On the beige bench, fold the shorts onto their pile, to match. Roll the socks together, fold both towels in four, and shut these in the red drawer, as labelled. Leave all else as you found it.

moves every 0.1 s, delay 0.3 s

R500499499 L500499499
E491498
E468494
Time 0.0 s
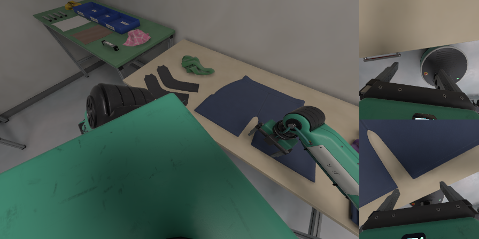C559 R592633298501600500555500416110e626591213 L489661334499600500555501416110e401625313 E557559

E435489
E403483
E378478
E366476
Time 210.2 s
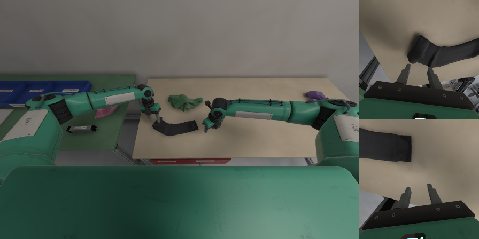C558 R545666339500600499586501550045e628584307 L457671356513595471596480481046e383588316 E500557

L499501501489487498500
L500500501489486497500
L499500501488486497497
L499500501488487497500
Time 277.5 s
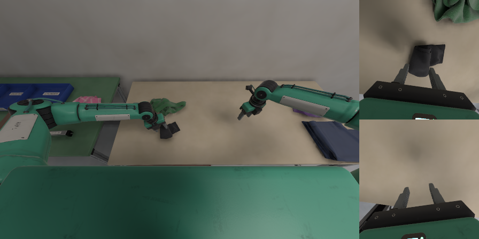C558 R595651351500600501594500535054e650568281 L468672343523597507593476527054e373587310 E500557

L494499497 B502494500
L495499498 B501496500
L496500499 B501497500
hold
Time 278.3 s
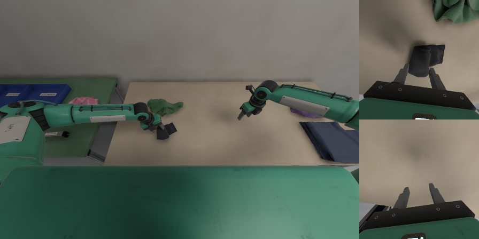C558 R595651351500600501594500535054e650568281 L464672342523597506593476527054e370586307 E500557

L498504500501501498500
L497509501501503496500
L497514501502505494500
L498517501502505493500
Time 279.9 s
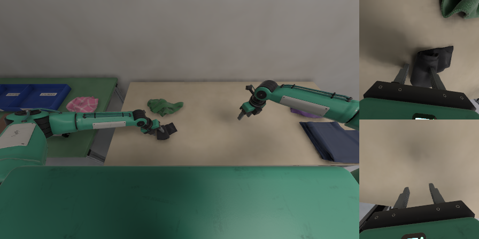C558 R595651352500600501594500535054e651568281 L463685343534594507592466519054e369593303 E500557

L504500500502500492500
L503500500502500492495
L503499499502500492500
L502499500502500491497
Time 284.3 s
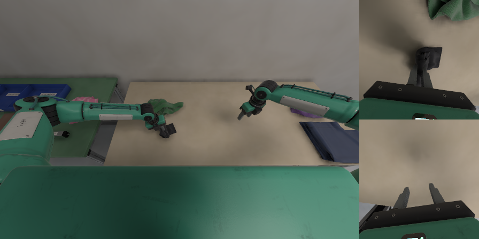C558 R595651352500600501594500535054e651568281 L469677345522597506594477524011e377586313 E500557

L502498500496498514500
L502499500496498514500
L502499500496499513500
L502498500496498513500
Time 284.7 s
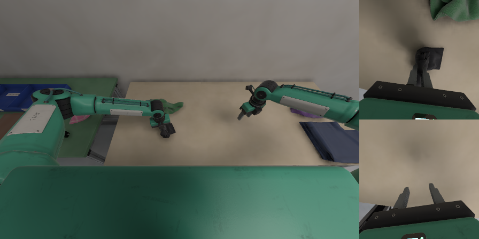C558 R595651351500600501594500535054e650568281 L470676345499600500596501527011e387585321 E500557

L503498500496498513500
L503499500496498514500e533498513
L503499501496498514500
L504498502496498514500
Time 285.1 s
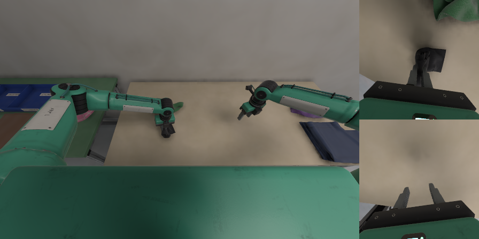C558 R595651351500600501594500535054e650568281 L472675345480598494593521529011e399584327 E500557

L504498501496498513500
L504499501496499513500
L505501502495499513500
L506503502495498513500
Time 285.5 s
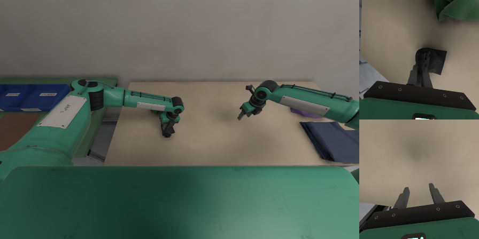C558 R594651351500600501594500535054e650568281 L473675346463592487587539530011e413584331 E500557

L507505503496498514500
L508506503496499513500
L509506503497499510500
L509506504498499506500
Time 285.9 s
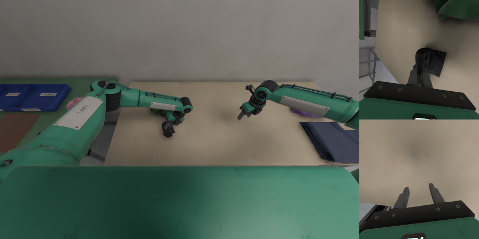C558 R594651351500600501594500535054e650568281 L476676347444580479575560529011e427587333 E500557

L509508504499499503500
L509508504500499501500
L507506503500499501500
L505504502
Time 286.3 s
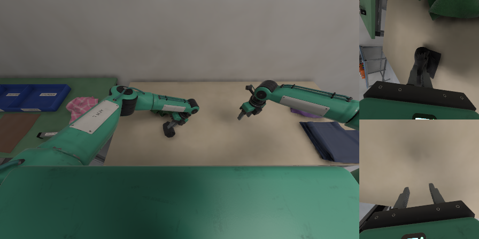C558 R594651351500600501594500535054e650568281 L480679349435571474566570527011e441592331 E500557

L503502500
hold
hold
hold
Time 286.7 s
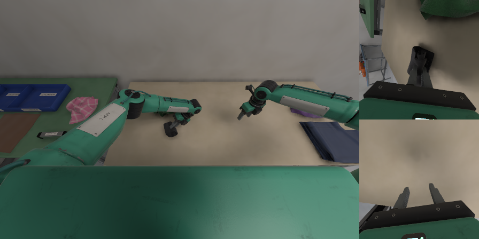C558 R594651351500600501594500535054e650568281 L483682351435570473565571527011e448595330 E500557

hold
L500500500501500497510
L501500500503500494511e494495504
L502500500504500491500
L503500500504500488505
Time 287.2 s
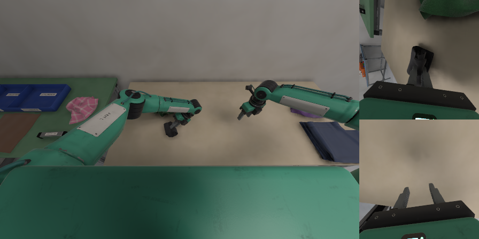C558 R594651351500600501594500535054e650568281 L484682351435571473566570527014e449595329 E500557

L502500500505500487500
L502499501505500488505
L503499501505499488500
L504499501505499487507
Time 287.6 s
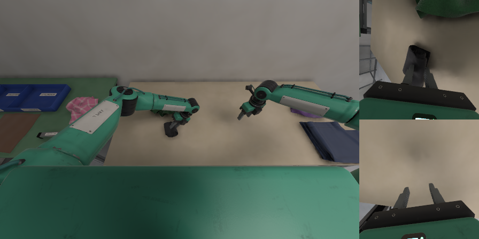C558 R594651351500600501594500535054e650568281 L485682351446581478575558531027e442592331 E500557

L505499501505500487500
L505500501505500487506
L505499501505500487500e481497499
L505498501505500488504
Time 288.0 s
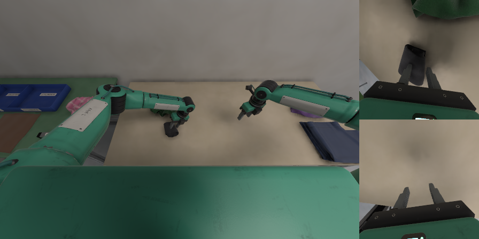C558 R594651351500600501594500535054e650568281 L487682352463591484584540536039e431591332 E500557

L505496501505500488500
L504493500505500488500
L502486500505500489500
L500480500504500490503
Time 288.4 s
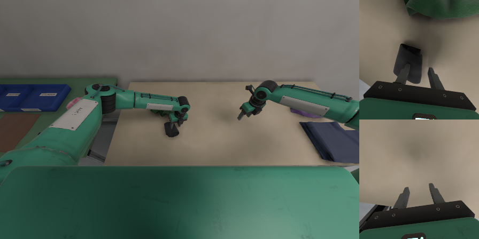C558 R594651351500600501594500535054e650568281 L490682353480598492590521538049e422589331 E500557

L499479500503501492500
L497480500502503494500
L494481501501505497500
L491483502500505499500e490487501
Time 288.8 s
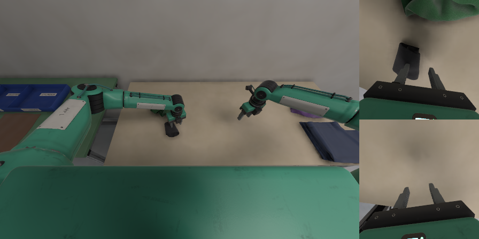C558 R594651351500600501594500535054e650568281 L491676354496600499592504538052e411588330 E500557

L488484503500506500500
L485484504500506500503
L482485506500506500500
L481487507500506500500
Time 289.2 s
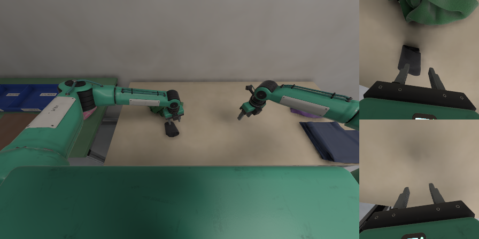C558 R594651351500600501594500535054e650568281 L488668355500600501595500532052e405583330 E500557

L484490505500505500500
L487494504500504500500
L493497502
hold
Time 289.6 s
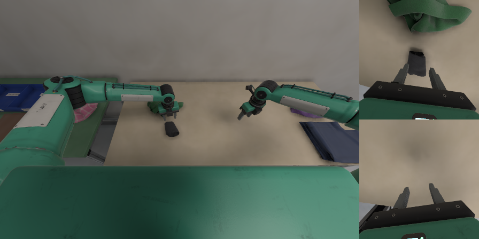C558 R594651351500600501594500535054e650568281 L481662358500600501597500523055e399578329 E500557

L499499499
hold
L498499500
L495496508502501500500
L491493517505503501497
L487490527508505501500e497489501
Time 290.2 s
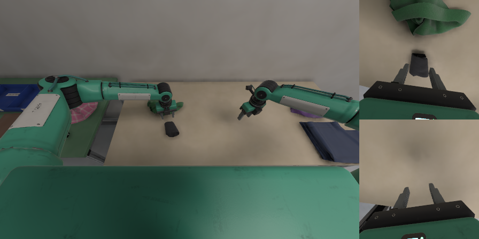C558 R595651351500600501594500535054e650568281 L479661359500600500598500520055e396577328 E500557

L484488534509506501500e496487501
L483486536510507501500e495489500
L483486537511507501500e494490499
L483485537511506500500
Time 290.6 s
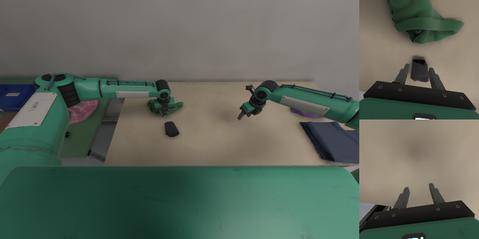C558 R595651351500600501594500535054e650568281 L476658366499600507599500516052e395574328 E500557

L483486536510506501497
L487489528508505501500
L491492518506503500500
L495495509503502500500
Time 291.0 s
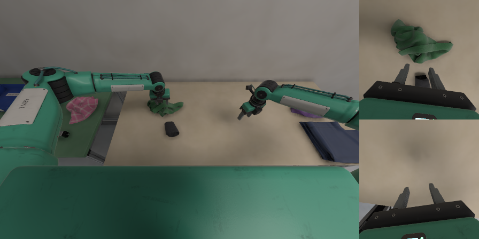C558 R595651351500600501594500535054e650568281 L468652383500597522600499506052e392569327 E500557

L498498502
hold
hold
hold
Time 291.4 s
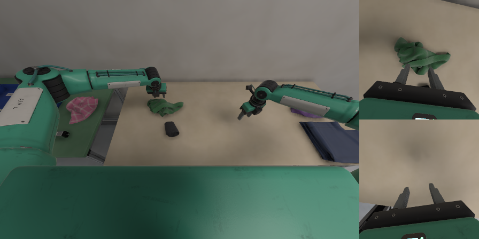C558 R595650351500600501594500535054e651568281 L464649392500595530600500500049e390568327 E500557

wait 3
L497502497500504500500
L494505496499508500497
L490508495498512501500
L488510495498515501500e493500496
L487511494498516501500
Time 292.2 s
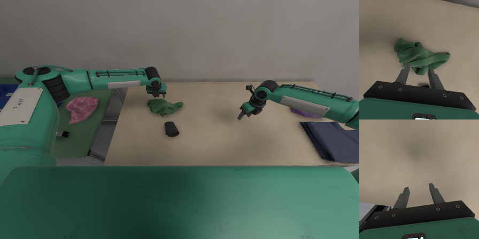C558 R595651351500600501594500535054e650568281 L464649392501595530600500497049e390568326 E500557

L487510494498516501500
L488510494498516501500
L488511494498516501497
L488511493498516501500
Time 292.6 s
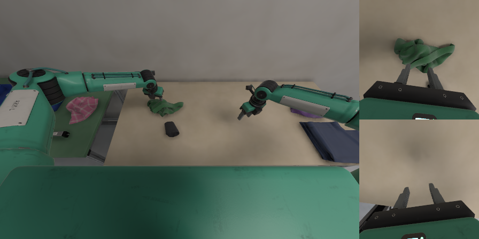C558 R595651351500600501594500535054e650568281 L459654390505596527597501476046e386569324 E500557

L487510493498516501500
L487510494497516501500
L487511494497516501497e498503498
L487511494498516501500e498503498
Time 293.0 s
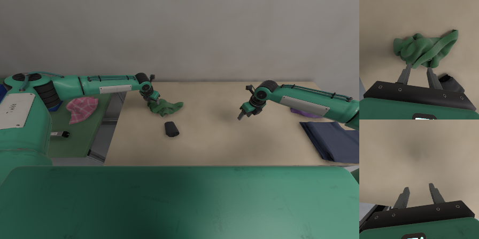C558 R595651351500600501594500535054e651568281 L454659388509597522588502453043e382570322 E500557

L488510494498515501500e497504497
L490508495498512501500e499505498
L493505496499508500500e499502499
L496502498500504500500e500500500
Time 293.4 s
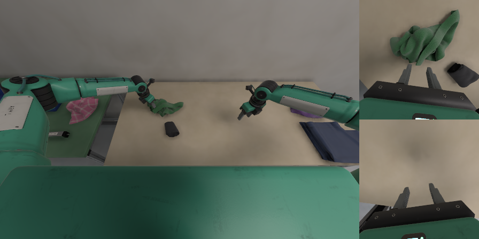C558 R595651351500600501594500535054e651568281 L449664385512598515574501433040e380572320 E500557

Le502502501
hold
L500499498
L500499499499500500497
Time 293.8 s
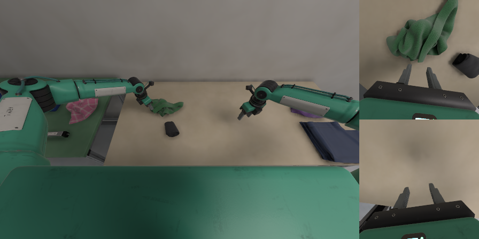C558 R595650351500600501594500535054e651568281 L446667384514598512564500423040e379572319 E500557

L500499502497500499500
L500500506493500497497
L500501508489500495500
L501502509487500494497
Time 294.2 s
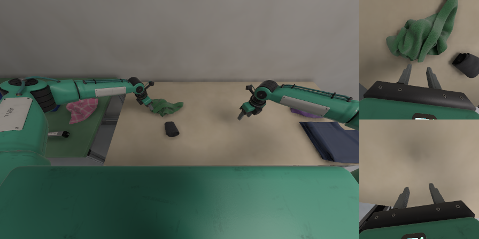C558 R595651351500600501594500535054e651568281 L446667384513599511564500423038e379573319 E500557

L502503507486500494500
L501504505486500494497
L501505503486500494500
L501505502486500494497
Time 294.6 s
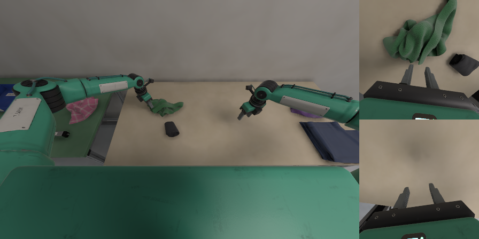C558 R595651351500600501594500535054e651568281 L446668388520598496564484425032e384576322 E500557

L501505500486500494500
L501506498487500494500
L502508496492500497500
L504510494497500499500
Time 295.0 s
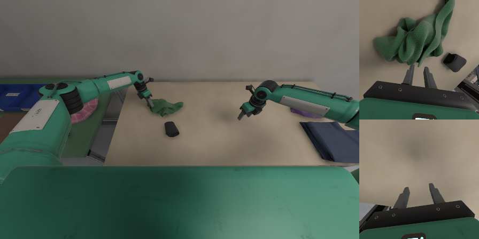C558 R595651351500600501594500535054e651568281 L447670390529592475561462431026e395583325 E500557

L504512493
L505513492e507505500
L505512491
L506511492
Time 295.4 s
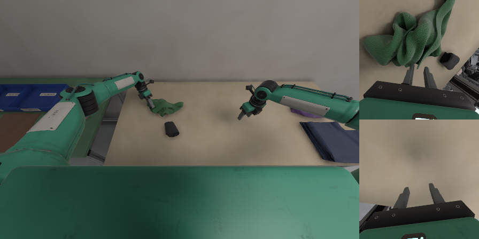C558 R595651351500600501594500535054e650568281 L448674388534586463559450437026e404589327 E500557

L504509493
L503505496
L501501497
hold
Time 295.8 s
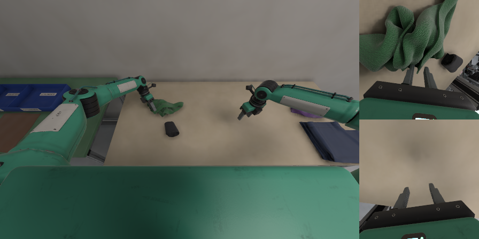C558 R595650351500600501594500535054e651568281 L451680386534586463559450437026e405591326 E500557

hold
L499499499
L499499499500500500490
L499500499500500500490
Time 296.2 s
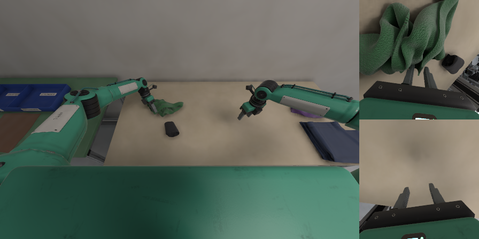C558 R595650351500600501594500535054e650568281 L452681385534587463559450436026e405592326 E500557

L499500499500500500491
L498500499
L498500500500500500495
hold
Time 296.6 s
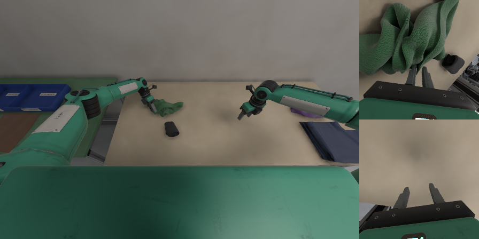C558 R595650351500600501594500535054e650568281 L451682385534587463559450437008e405592326 E500557

L499500499
L499500499
hold
hold
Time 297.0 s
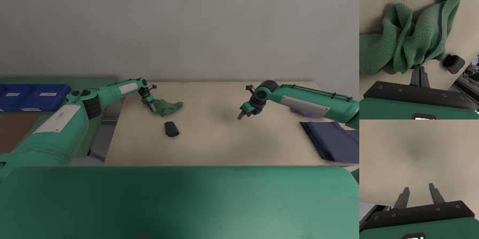C558 R595650351500600501594500535054e650568281 L451682385534587463559450437002e406592326 E500557

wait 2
L500490500504501502500
L501480502507501505500
L502470504510501508500
L503464505512502509500e484466505
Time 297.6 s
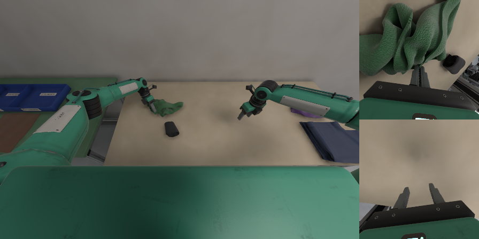C558 R595651351500600501594500535054e650568281 L451682385533587463559451436002e406593326 E500557

L504459506512503510500e488464504
L505457506512503510500e492466504
L507457506511503506500e493471503
L509456507510503501500e493475501
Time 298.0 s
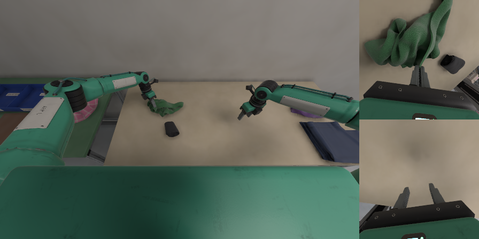C558 R595650351500600501594500535054e651568281 L453668388521595478562469428002e397581327 E500557

L510454508509504498500e494477500
L512453508509505497500e494477499
L513453507509505497500e496479499
L513452507508504497500e497479499
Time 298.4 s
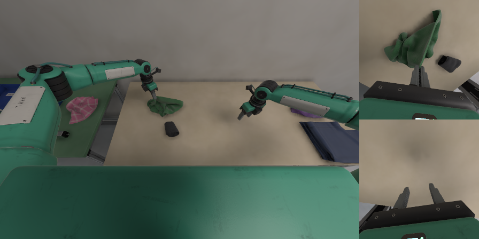C558 R595651351500600501594500535054e650568281 L456649392514599493560486421002e392567327 E500557

L513451507509504496500
L512454504508505496500
L511450504508505496500
L509452501507505495500e496483497
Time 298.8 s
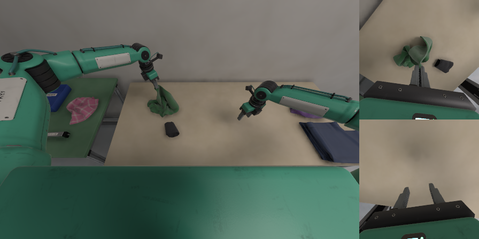C558 R595651351500600501594500535054e650568281 L463629395519598505554494416002e389557327 E500557

L509450500505506493500e495484496
L509451499504506492500e497486497
L508450499504506492500
L508451498503506492500
